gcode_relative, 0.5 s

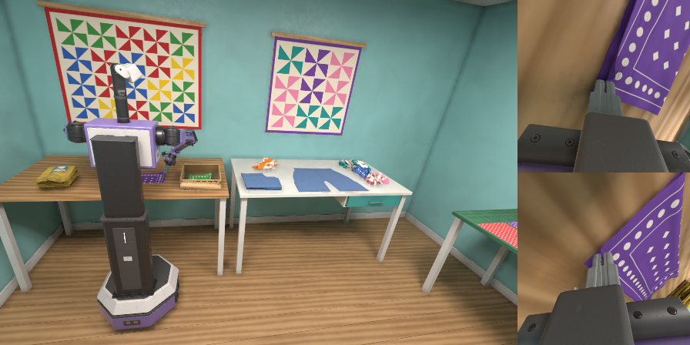R 518 -114 21, -37 40 -84, -84 25 48, 2. L 508 225 21, -35 -42 -84, -82 -29 49, 1. Base. Camera -1429 -469 881, 90 -19 -39, -17 -98 9

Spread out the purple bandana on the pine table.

T1 G91 G1 X0.5 Y0.5 Z3.8 A0.1 B0.2 C-0.1 S18.0
T2 G91 G1 X-0.2 Y-0.2 Z3.9 A0.0 B0.0 C0.0 S18.4
